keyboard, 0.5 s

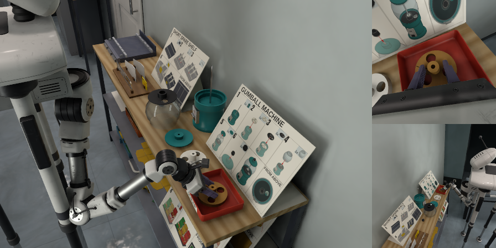R 96 873 774, 69 71 13, 19 0 -98, 44. Camera 909, 0 60 80, 100 0 0

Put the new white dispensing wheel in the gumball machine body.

> r10 z2
